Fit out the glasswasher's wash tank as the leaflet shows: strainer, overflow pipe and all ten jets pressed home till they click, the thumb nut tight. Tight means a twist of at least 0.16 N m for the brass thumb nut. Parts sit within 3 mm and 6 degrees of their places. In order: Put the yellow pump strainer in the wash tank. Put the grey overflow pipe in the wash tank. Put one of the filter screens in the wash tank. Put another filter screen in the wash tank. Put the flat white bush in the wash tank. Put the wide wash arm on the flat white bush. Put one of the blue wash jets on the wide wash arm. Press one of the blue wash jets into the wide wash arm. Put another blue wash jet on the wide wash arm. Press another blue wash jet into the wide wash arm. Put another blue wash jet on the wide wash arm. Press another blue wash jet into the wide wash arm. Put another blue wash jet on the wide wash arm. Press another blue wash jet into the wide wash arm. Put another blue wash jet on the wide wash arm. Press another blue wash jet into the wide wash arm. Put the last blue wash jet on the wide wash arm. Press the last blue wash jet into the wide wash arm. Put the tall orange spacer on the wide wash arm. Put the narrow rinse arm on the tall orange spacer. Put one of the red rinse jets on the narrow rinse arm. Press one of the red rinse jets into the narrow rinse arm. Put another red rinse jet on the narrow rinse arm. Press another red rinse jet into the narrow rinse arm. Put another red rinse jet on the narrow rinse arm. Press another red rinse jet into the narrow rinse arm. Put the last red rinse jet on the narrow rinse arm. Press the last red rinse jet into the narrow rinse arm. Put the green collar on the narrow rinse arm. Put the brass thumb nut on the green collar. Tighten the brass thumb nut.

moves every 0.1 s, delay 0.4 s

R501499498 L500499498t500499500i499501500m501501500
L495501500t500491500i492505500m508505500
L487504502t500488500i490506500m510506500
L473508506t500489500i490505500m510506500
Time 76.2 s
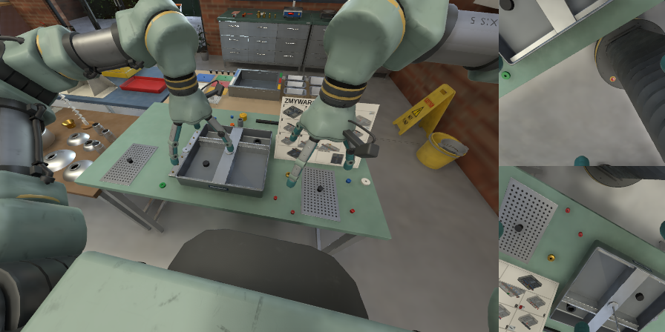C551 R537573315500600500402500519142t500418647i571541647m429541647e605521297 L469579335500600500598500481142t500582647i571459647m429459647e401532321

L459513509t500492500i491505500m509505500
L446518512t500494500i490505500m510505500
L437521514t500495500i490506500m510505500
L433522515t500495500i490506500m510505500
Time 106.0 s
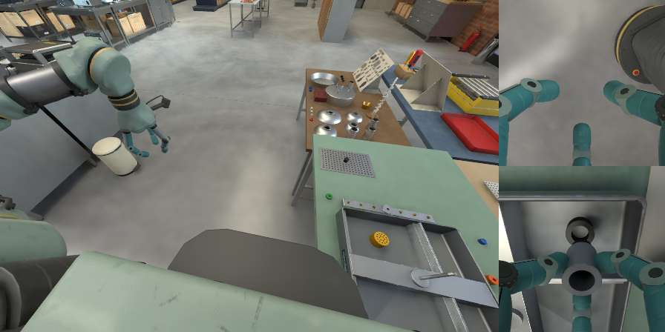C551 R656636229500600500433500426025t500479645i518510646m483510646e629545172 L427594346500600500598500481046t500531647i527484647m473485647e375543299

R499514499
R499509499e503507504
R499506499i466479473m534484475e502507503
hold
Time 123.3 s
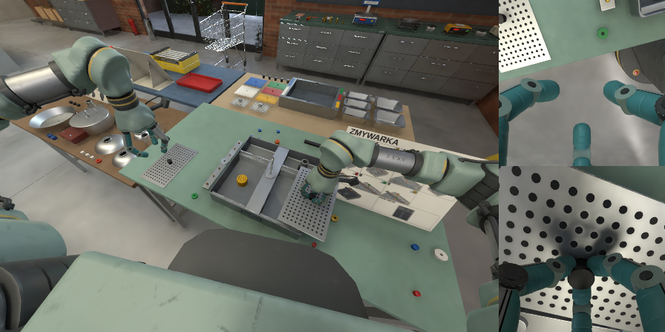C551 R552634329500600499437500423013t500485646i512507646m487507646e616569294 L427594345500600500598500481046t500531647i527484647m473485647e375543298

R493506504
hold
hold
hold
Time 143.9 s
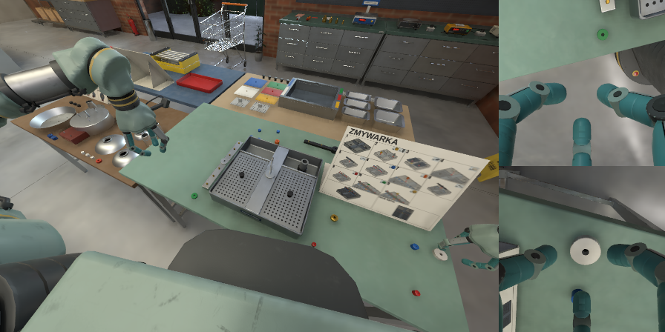C551 R672651285500600500435500424052t500466647i530517647m471517647e647560227 L427595346500600500598500482033t500524647i521488647m479488647e375541298

R496521498
R498516498
R498511499t500504500i495497500m504498500
R499507499t500505500m505497500
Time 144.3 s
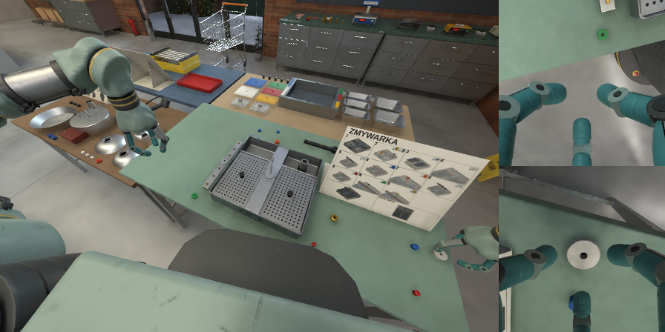C551 R671656285500600500435500424052t500466647i530517647m471517647e647561229 L427595346500600500598500482033t500524647i521488647m479488647e375541298

R499505499t500505500i495497500
Rt500505500i494497500m505497500
Rt500505500i495497500m505497500
Rt500505500i495497500m505497500
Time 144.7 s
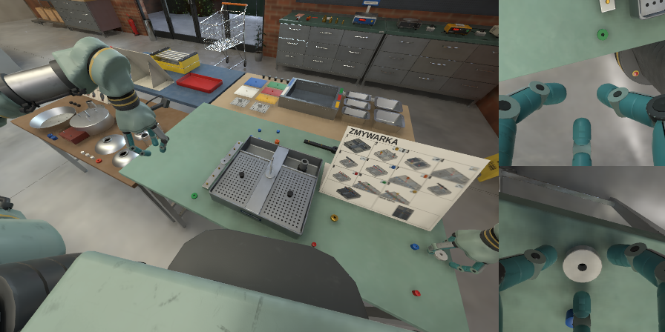C551 R670662285500600500435500424046t500469647i527515647m473516647e647563231 L427594346500600500598500482033t500524647i521488647m479488647e375541298

Rt500505500i495497500m505497500
Rt500501499i498499499m502499499
Rt500504498i493496497m507496497
Rt500508496i488493494m512493494 L500498499
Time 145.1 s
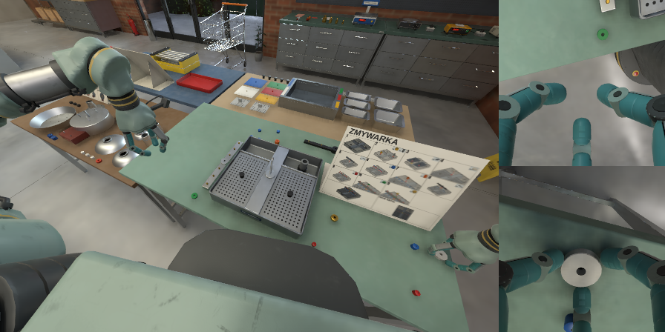C551 R671663285500600500434500424035t500474647i523513647m478513647e647563232 L427594346500600500598500482033t500524647i521488647m479488647e375541298

Rt500511496i485491493m514491493
Ri486492494m513492494
hold
R499498499
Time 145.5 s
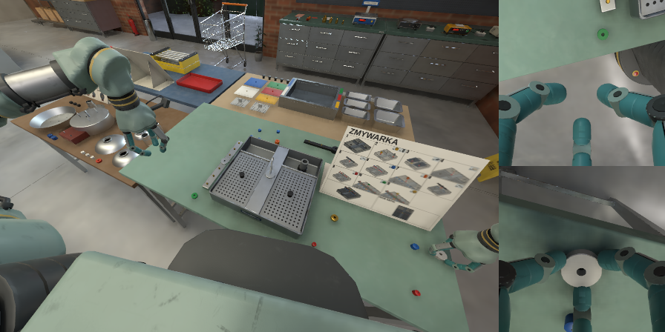C551 R671663285500600500435500424032t500476646i521512646m480512646e647563232 L427595346500600500598500482033t500524647i521488647m479488647e375541298

R497490500
R492481503
R480472510
R466468517
R452469524
R442471529
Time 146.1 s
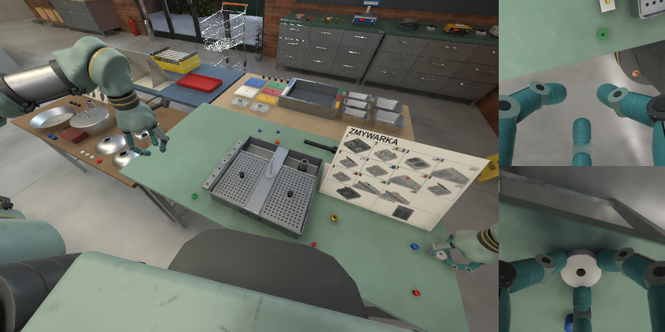C551 R670662285500600500435500424031t500476646i520512646m480512646e647562231 L427594346500600500598500482033t500524647i521488647m479488647e375541298

R436474532
R434475534
R433476533e498497529
R433476534
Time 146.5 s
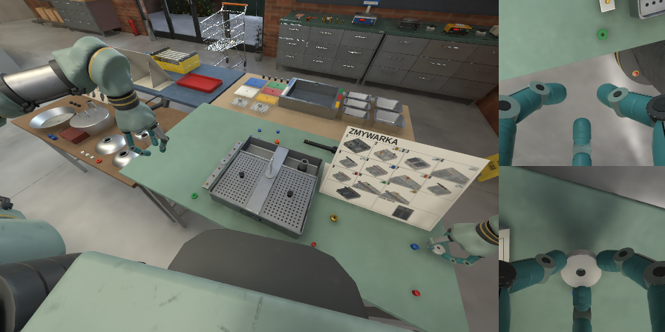C551 R661654290500600500435500424031t500476646i520512646m480512646e647560230 L427594346500600500598500482033t500524647i521488647m479488647e375541298

R433476533
R433476533
R433476533i488492494m512491494
R433476534
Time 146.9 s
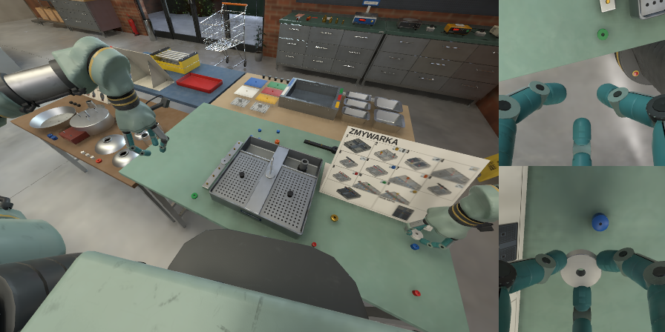C551 R638646301500600500435500424031t500476646i520512646m480512646e647559236 L427594346500600500598500482033t500524647i521488647m479488647e375541298

R433476534
R433476534e481494557
R433476533
R433475533
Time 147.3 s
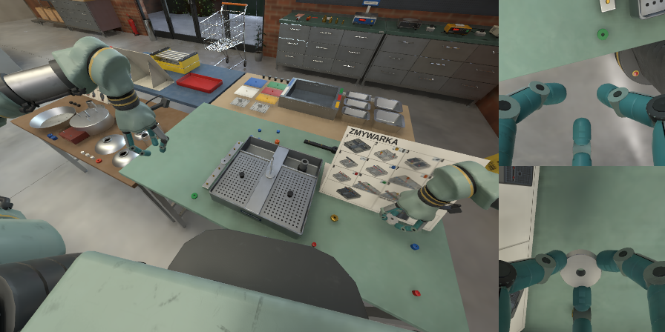C551 R621640310500600500435500424031t500476646i520512646m480511646e645559249 L427594346500600500598500482033t500524647i521488647m479488647e375541298

R433476532
R433476533
R434476533
R434476533t500512496i488492495
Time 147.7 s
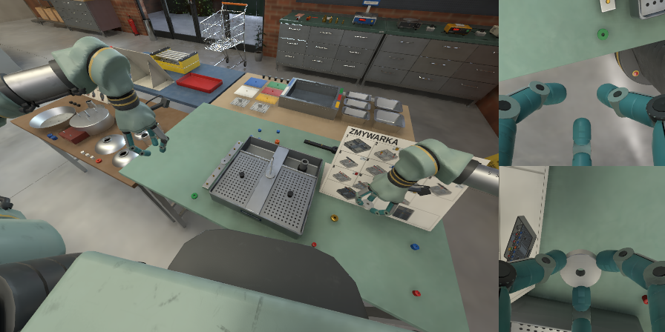C551 R601633321500600500435500424031t500476646i520512646m480511646e639557266 L427594346500600500598500482033t500524647i521488647m479488647e375541298

R434476533
R433476533
R434476533
R434476533
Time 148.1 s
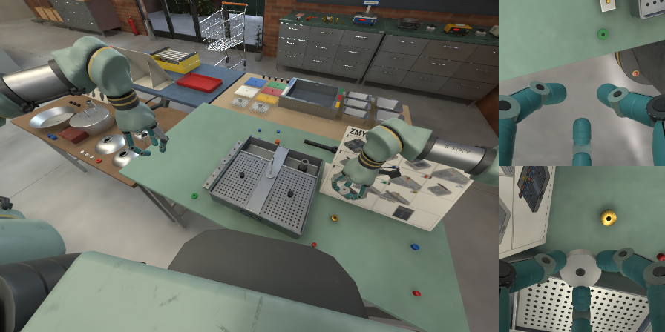C551 R581626331500600500435500424031t500476646i520512646m480511646e628555283 L427594346500600500598500482033t500524647i521488647m479488647e375541298

R434476533
R434476533
R436477532
R439478530
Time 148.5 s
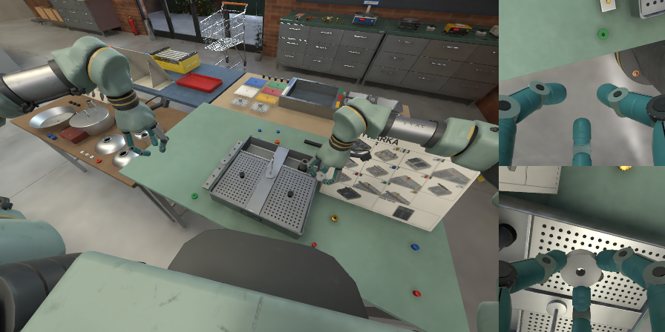C551 R561619341500600500434500424031t500476647i520512646m480511646e613552298 L427594346500600500598500482033t500524647i521488647m479488647e375541298

R447480526
R455482522
R466487516t500512495i489491495m511491495
R476490511
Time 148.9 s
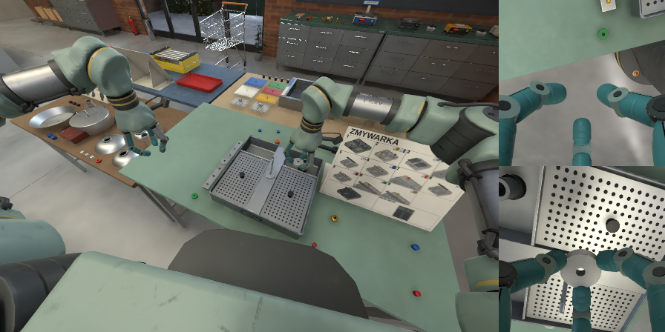C551 R541612351500600500435500424031t500476647i520512646m480511646e594548309 L427594346500600500598500482033t500524647i521488647m479488647e375541297

hold
R494496502
hold
hold
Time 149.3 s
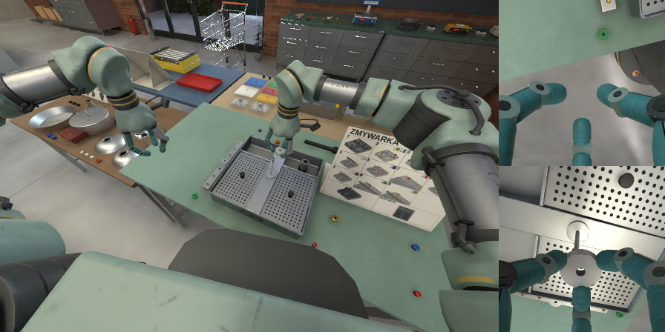C551 R527608358500600500435500424031t500476647i520511646m480511646e581545314 L427594346500600500598500482033t500524647i521488647m479488647e376541297

hold
hold
hold
R502499498
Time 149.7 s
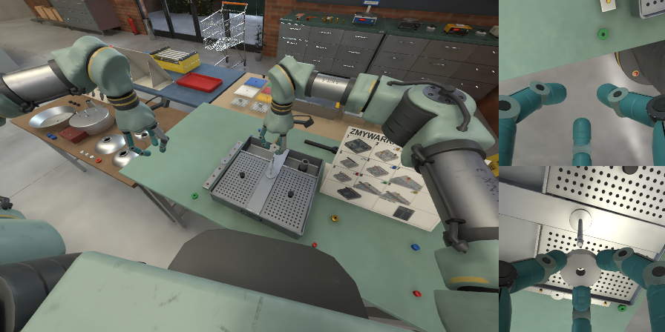C551 R524607360500600500435500424031t500476647i521511646m480511646e579545314 L427594346500600500598500482033t500524647i521488647m479488647e375541297

R503499498
hold
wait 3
R502504499501500501500
R503509499501500503500
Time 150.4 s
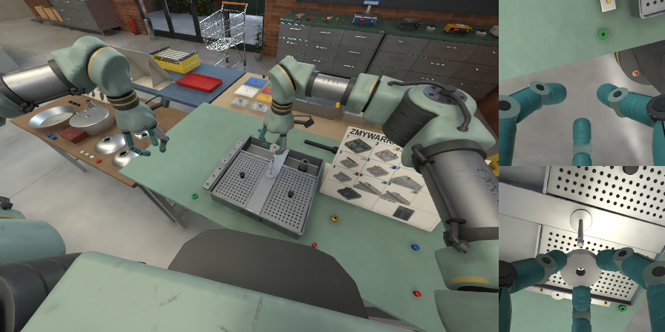C551 R525607360500600500435500424031t500476647i521511646m480511646e580545314 L427594346500600500598500482033t500524647i521488647m479488647e375541297

R503518499
R503524499501500503500
R501526498
R501523498
R500518498
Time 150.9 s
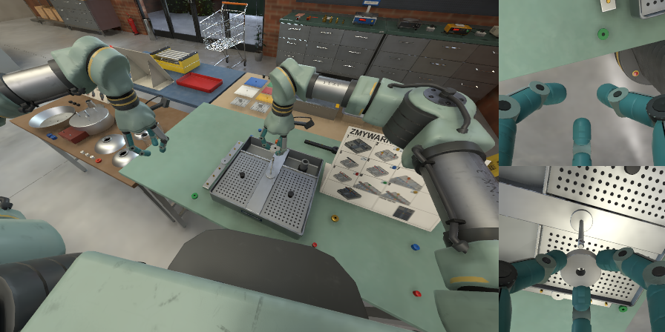C551 R526610360498600501435499424031t500476647i521511646m480511646e581547314 L427594346500600500598500482033t500524647i521488647m479488647e376541297

R501513498
R501509498
R501506498
hold
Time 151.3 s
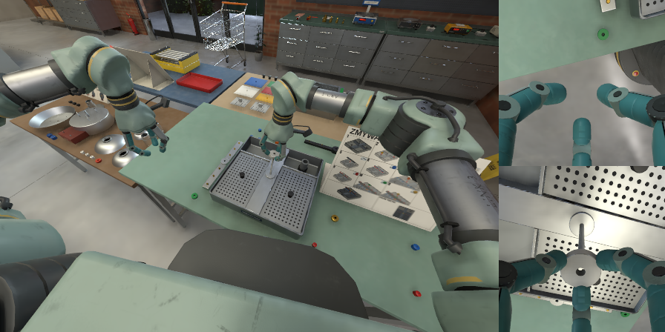C551 R525617360497600501435499424031t500476647i521511646m480511646e582552314 L427594346500600500598500482033t500524647i521488647m479488647e375541297

hold
hold
hold
R501503499
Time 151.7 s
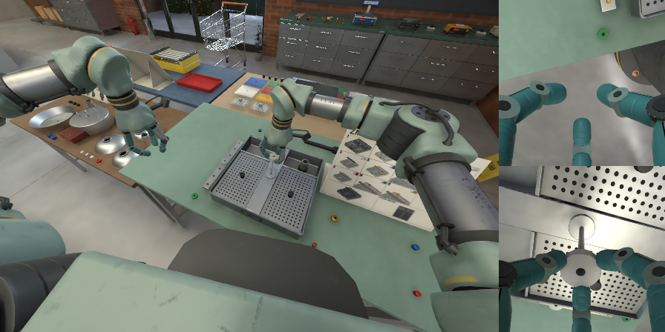C551 R525619360497600501435499424031t500476647i521511646m480511646e582554314 L427594346500600500598500482033t500524647i521488647m479488647e375541297

R500507499
R500509499
R501509498
hold
R501502498
hold
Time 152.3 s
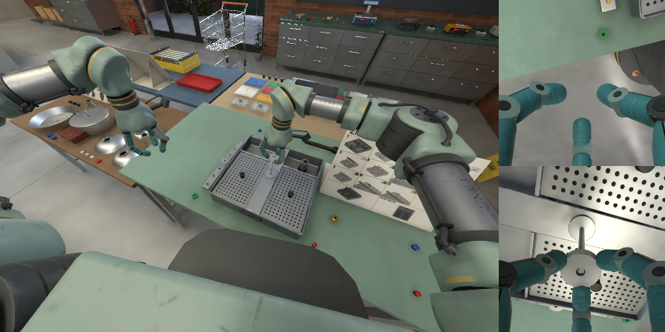C551 R525621360497600501435499424031t500476647i521511646m480511646e582555314 L427594346500600500598500482033t500524647i521488647m479488647e375541297

hold
R501506499
R501515499
R501529499
